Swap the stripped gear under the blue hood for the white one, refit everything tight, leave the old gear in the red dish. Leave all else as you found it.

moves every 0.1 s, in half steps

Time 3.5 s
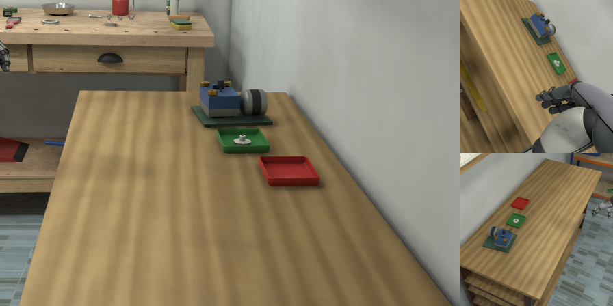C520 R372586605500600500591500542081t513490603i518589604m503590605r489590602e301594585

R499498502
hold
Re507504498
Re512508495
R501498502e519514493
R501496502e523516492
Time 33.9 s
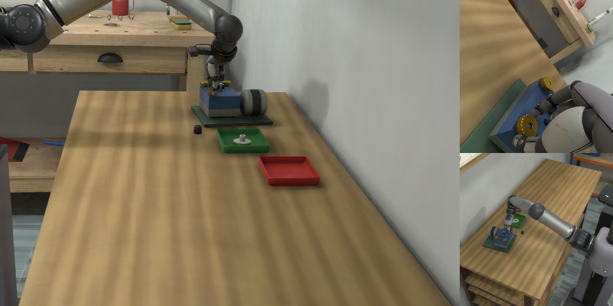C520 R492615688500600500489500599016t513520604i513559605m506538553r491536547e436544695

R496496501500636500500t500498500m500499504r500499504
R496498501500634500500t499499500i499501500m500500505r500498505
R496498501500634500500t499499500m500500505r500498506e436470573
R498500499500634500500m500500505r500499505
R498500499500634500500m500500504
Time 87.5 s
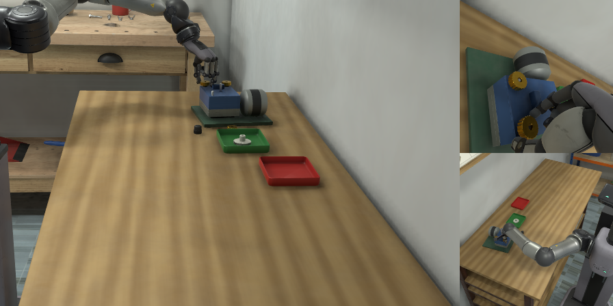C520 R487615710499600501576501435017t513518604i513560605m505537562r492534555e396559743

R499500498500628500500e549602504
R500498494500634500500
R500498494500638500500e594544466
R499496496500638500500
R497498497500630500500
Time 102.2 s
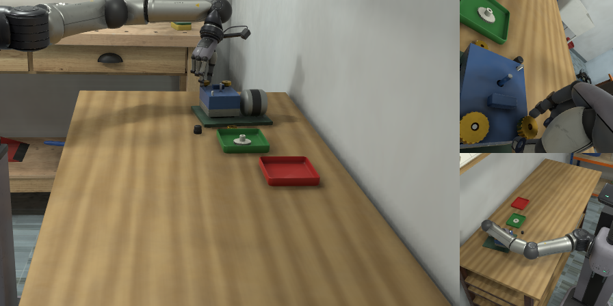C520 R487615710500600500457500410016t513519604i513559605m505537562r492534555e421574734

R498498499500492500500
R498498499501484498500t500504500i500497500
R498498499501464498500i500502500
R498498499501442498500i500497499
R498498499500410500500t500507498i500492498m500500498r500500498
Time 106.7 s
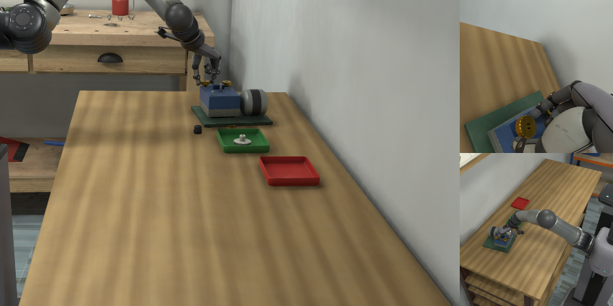C520 R487614710500600501586500551018t513518604i513560605m506537561r492534554e412530716

R498500499500616500500m500500502
R498500501500608500500r500500501
R500498500500600500500
R499496502501594498500
R499498502501596498500
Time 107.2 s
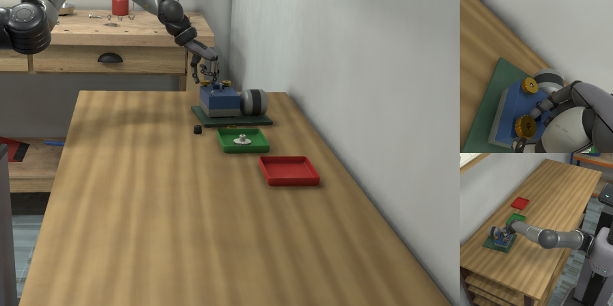C520 R487614710500600501597500476018t513518604i513561605m506537562r492534555e399540733

R499498502500602500500
R498500499500612500500e500656556
R499498498500622500500
R499500498500630500500
R499498496500636500500e577568481
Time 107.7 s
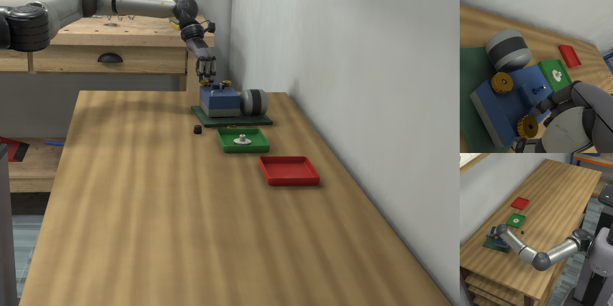C520 R487614710500600501543501410018t513518604i513560605m506537562r492534555e400569745

R499498496500636500500
R499496496500636500500
R499496498500626500500
R497496497499586502500
hold
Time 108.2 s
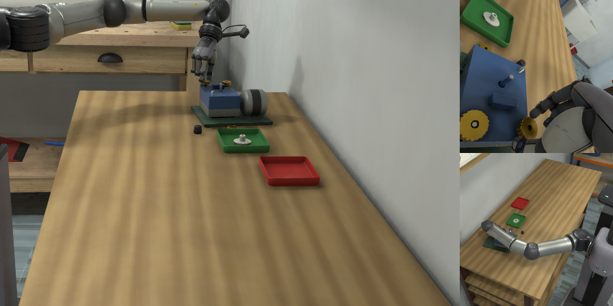C520 R487614710500600499459499409018t513518604i513561605m506537562r492534555e419574735

R496498501502512501500
R498498501
hold
Rt500505500i500496500
hold
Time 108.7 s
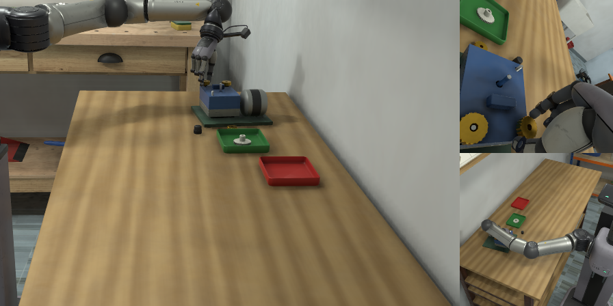C520 R487614710500600500457500410015t513520604i513559605m506537562r492534555e421573734

R498500499502498501500i500496500
R498498499500492500500t500499500i500496500
R498498499500482500500t500501500i500499500
R498498499501462498500t500506499i500495499m500500499r500500499
R498500499501438498500t501511497i501491497m500500497r500500497
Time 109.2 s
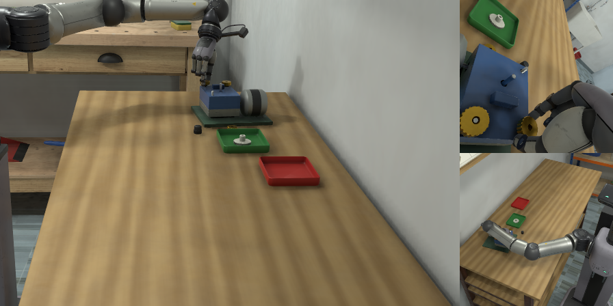C520 R487614710500600501470501404012t513523604i513556605m506537561r492534555e418573735

R496498499501406498500t501513497i502488497
R496498499500382500500t500511497i502489497m500500497e407486545
R496498499498366499500t500512497i502488497m500500497r500500498
R498498499499362498500r500500498
R498498499499366498500m500500497r500500498e440402499
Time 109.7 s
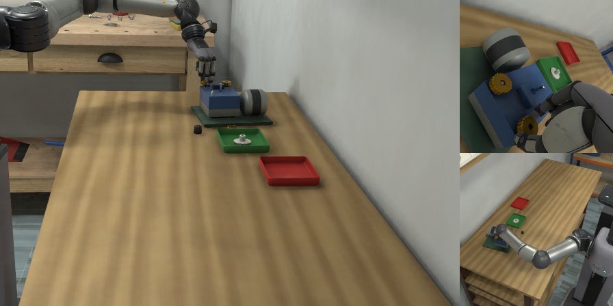C520 R487614710500600502558502419010t513524604i513555605m506537557r492534551e400567744

R497496497499372496500
R499498498499388498500m500500498r500500498e499348439
R497498497499402498500m500500498
R499498498499412498500e548346368
R499498496499416498500m500501498r500501498
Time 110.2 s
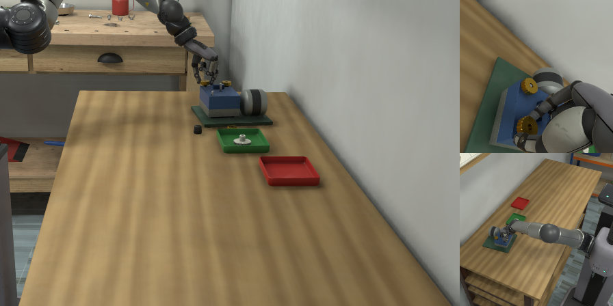C520 R487614710500600501599500485010t514523604i513555605m506537554r492534549e400535729

R499498498499416498500e569390312
R499498498498416499500
R498500499500412500500e554470376
R498500499500396500500t499512496r499501499e547504449
R500498500501378498500e548536514
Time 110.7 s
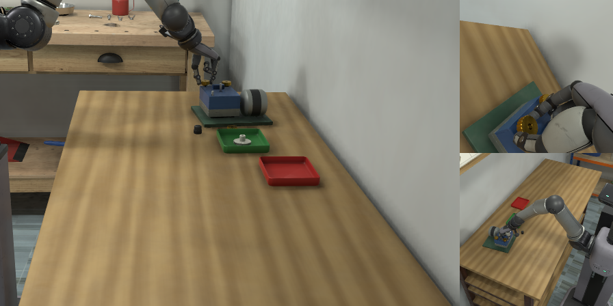C520 R487614710499600501586500551011t514524604i513555605m506538553r491536547e412520698

R500498500499364496500e558562551
R500498500501358498500e569572540
R499498498501358498500e577570509
R499498498500358500500e577574494
R499498498498358499500
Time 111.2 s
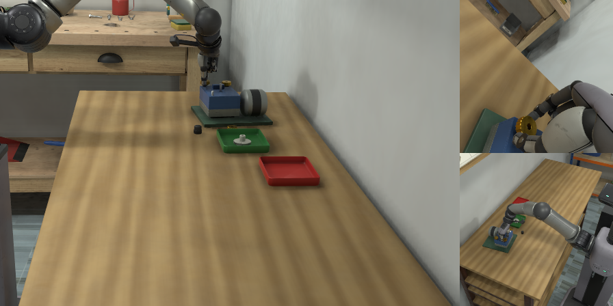C520 R487614710501600502498498600011t514523604i513554605m506538553r491536546e426534703

R499498498498356499500t497513497e565576484
R497498497498356499500
R499498498498366499500
R499498498498406501500
R499498498498452501500
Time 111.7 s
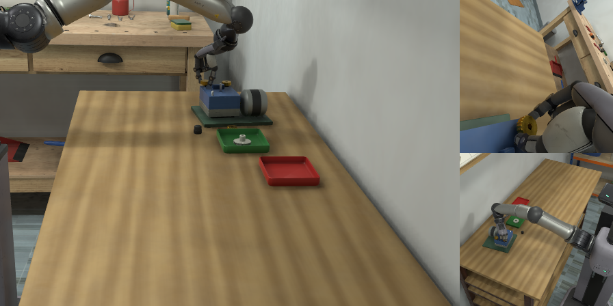C520 R487614710500600502419499558011t512523604i513555605m506538553r491536546e437548699

hold
hold
Rt501512497
hold
R500490500t501510497i501490497
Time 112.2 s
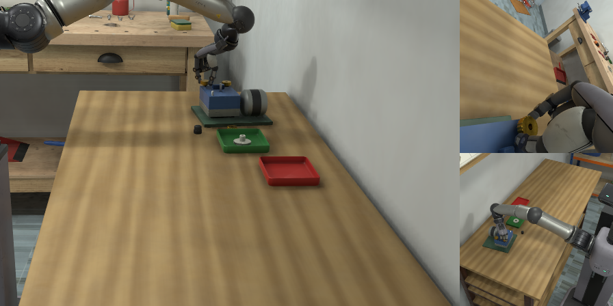C520 R487614710500600501417499556011t512524604i513555605m506538553r491536546e438549699

R500482500i501491497
R498470499t501509498
R498466499t501508498
R496472499i501491498
Ri501492498
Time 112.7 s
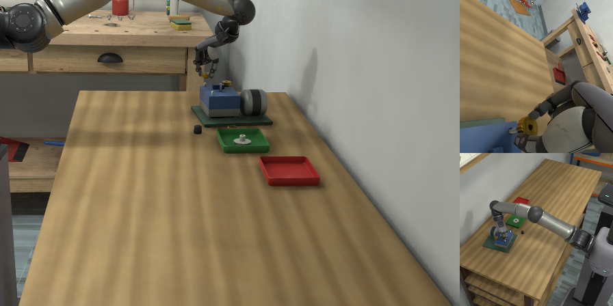C520 R487609710500600501417499556011t512523604i513556605m506538553r491536546e437547699

Rt501508498
hold
hold
R505500512500526500500
R514502523500554500500
R524502537500586500500
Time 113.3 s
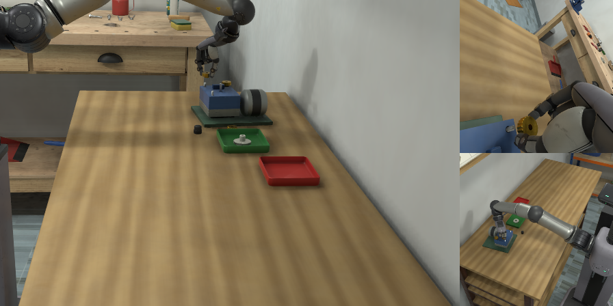C520 R488609711500600501425499566011t512523604i513556605m506538553r491536546e437546699

R531502543500606500500
R534502548500616500500t501507498i501493498r500500501e470468522
R533504550500620500500e462468537
R533506550500622500500e455470547
R535508550500622500500e450474554
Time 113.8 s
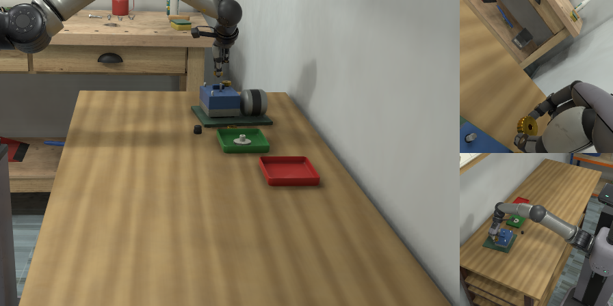C520 R496610721499600500500500600011t513523604i513556605m506538553r491536547e430540704

R536512548500622500500e449486564
R536518548498622499500e448502576
R533526550499622498500e447522586
R532536547499616498500e451546594
R526552539501594498500
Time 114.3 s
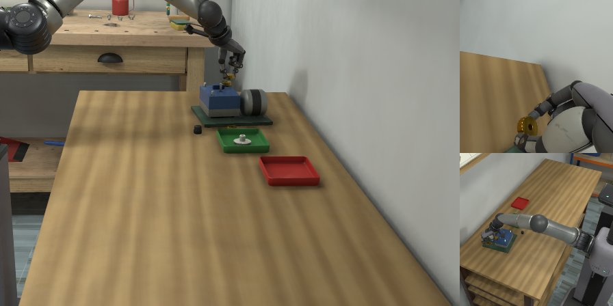C520 R504615732499600500580501560011t513523604i513556605m506538553r491536547e419541720

R519564529501566498500
R510572516501536498500
R503570505
R498562499
R497548497e517524499
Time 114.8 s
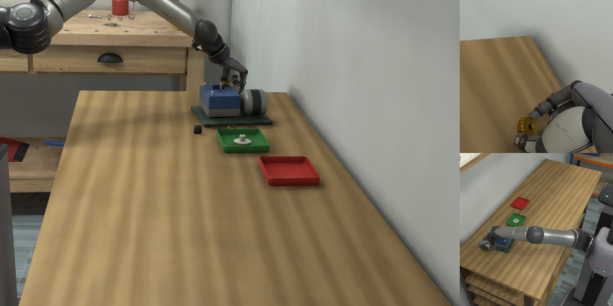C520 R507630735500600501594500534011t513523604i513556605m506538553r491536547e420551727

R498528499
R498512499
hold
hold
hold
Rt500504499i500496499
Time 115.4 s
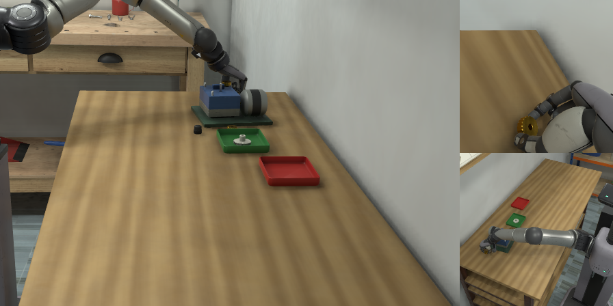C520 R507634735500600501594500534011t513523604i513556605m506538553r491536547e421553728

Rt501500500i500499500
Rt500498500i500502500
Rt500497500i500503500
Rt499497500i500504500
Rt500497500i500502500
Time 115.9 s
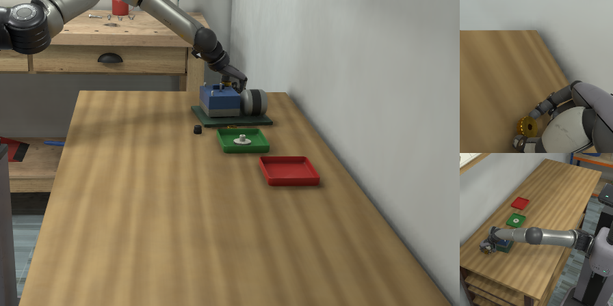C520 R507634735500600501594500534016t513520604i513559605m506538553r491536547e421553728

Ri500502500m500499504r500499504
Rt500498500m500500505r501498505
Rm500500505r501498506
Ri500501500m500500505
R498484499r500500503
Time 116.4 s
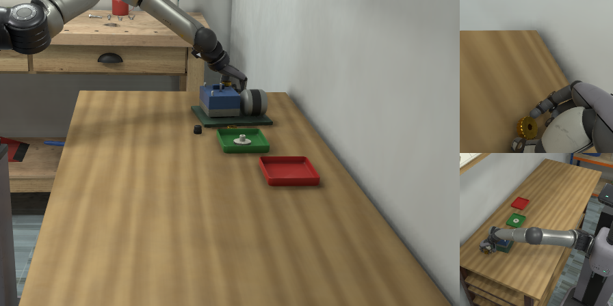C520 R507634735500600501594500534019t513518604i513561605m506537558r492534554e421553728

R496460499500502500500m499499504
R496432493500520500500
R493416481500550500500
R492416472500580500500e433538561
R489428467500600500500e438574567
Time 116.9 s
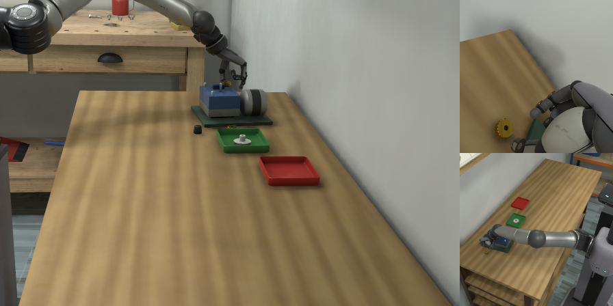C520 R506621733500600501599500511019t512517604i513561605m505536562r492534555e413552733

R489446466500610500500e459594554
R490458464500614500500e486594533
R491466462498616499500e516580511
R489470459498616499500e538562493
R489474459500616500500e556540475
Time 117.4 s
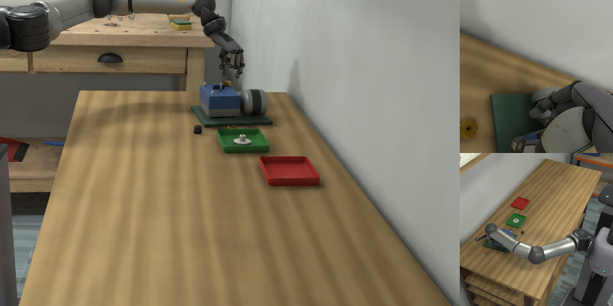C520 R504611725500600501574501433019t512517604i513561605m505536562r492534555e410570740

R489476459500616500500e573524459
R489478459500616500500e584508444
R489480459500614500500e595496428
R488484463500602500500
R490488470500584500500
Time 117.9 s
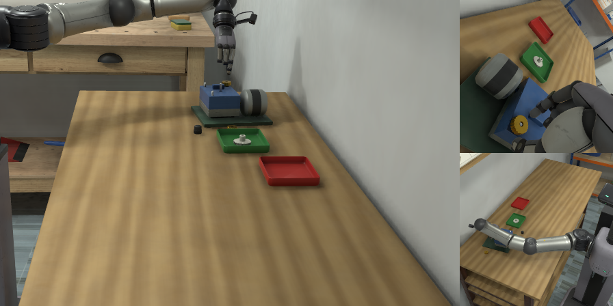C520 R502607717501600500498500400019t512517604i513561605m505536562r492534555e427572728

R492492479502558501500
R493494488
hold
hold
R498498501499500502500
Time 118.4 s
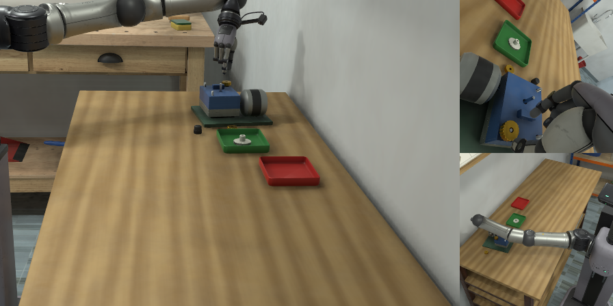C520 R501606714500600501472501404019t512517604i513561605m505536562r492534555e433570721

hold
R499498498500500500500
hold
R496498499
hold
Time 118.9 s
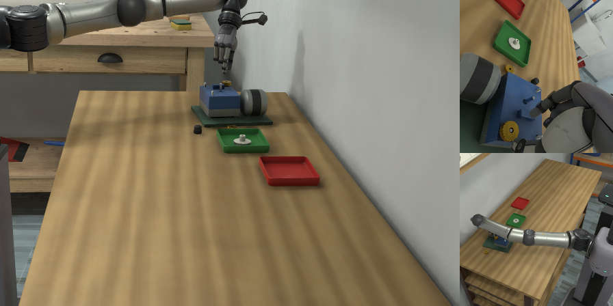C520 R501606714500600500472500404019t512517604i513561605m505536562r492534555e434570720

R498512499
R499532498
R499546496
R499546498
R499534498
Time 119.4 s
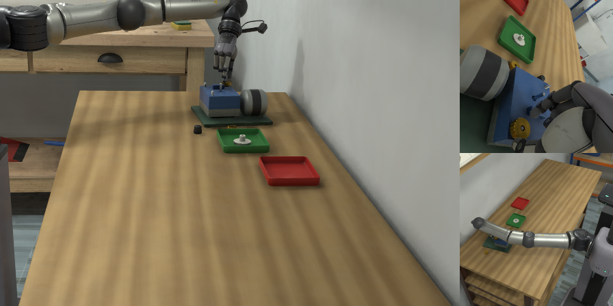C520 R501613714500600500472500404019t512517604i513561605m505536562r492534555e433574721

hold
hold
hold
Rt500504500i499498500
Ri499497500
R496500499500498500500t500504500
